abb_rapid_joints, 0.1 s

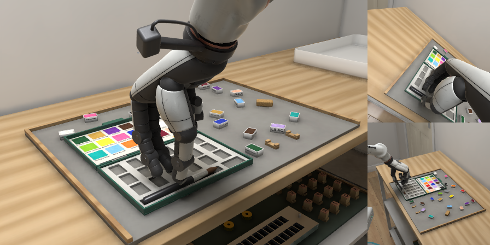R joints -44 -18 132 -24 43 12, 374 288 58, -9 -6 -99, 87 48 -11, 19, tips 21 46 177, 34 86 178, 9 86 178, -14 57 88, -31 57 79. Torso joints 324. Base. Camera -90 353 339, 90 -17 -41, -19 -98 -1
MoveAbsJ [-43.5,-17.9,131.7,-24.4,43.2,12.0], vmax, fine, tool0;
g_MoveTo 18.6;
Set_thumb [21.2,46.3,176.6];
Set_index [33.6,86.3,178.3];
Set_middle [8.8,86.0,177.6];
Set_ring [-14.2,56.8,88.3];
Set_little [-31.0,57.2,78.9];
Set_torso [323.6];
Set_base [0.0,0.0,0.0];

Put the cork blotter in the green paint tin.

MoveAbsJ [-43.4,-17.8,131.6,-24.3,43.3,11.8], vmax, fine, tool0;
g_MoveTo 17.8;
Set_thumb [21.1,46.4,176.6];
Set_index [33.5,87.6,177.9];
Set_middle [8.8,86.4,178.4];
Set_ring [-14.2,56.3,91.7];
Set_little [-30.8,57.3,81.3];
